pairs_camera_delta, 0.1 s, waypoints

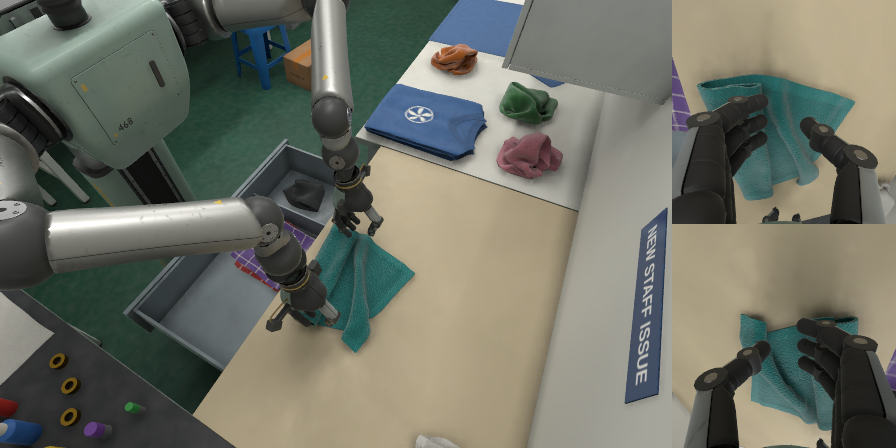R -35 196 760, 26 64 72, -83 -24 50, 28, tips 0 -23 145, 23 22 146, 0 22 147, -23 22 146. L 63 10 887, 23 67 71, 84 23 -49, 34, tips 0 26 145, 23 -25 146, 0 -25 146, -23 -25 147. Base. Camera 1592, -4 -59 -81

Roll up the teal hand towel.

R: position x=-3 y=-3 z=+5 rotation rx=+0.1 ry=-0.2 rz=+0.1 grip=+6 thumb thumb_x=+0 thumb_y=-2 thumb_z=+0 index index_x=+0 index_y=+2 index_z=+0 middle middle_x=+0 middle_y=+2 middle_z=+0 ring ring_x=+0 ring_y=+2 ring_z=+0 | L: position x=-5 y=+1 z=+5 rotation rx=+1.2 ry=-2.0 rz=+1.4 grip=-1 thumb thumb_x=+0 thumb_y=+0 thumb_z=+0 index index_x=+0 index_y=+0 index_z=+0 middle middle_x=+0 middle_y=+0 middle_z=+0 ring ring_x=+0 ring_y=+1 ring_z=+0 | base forward=-1 left=+0 turn_left=+0.0
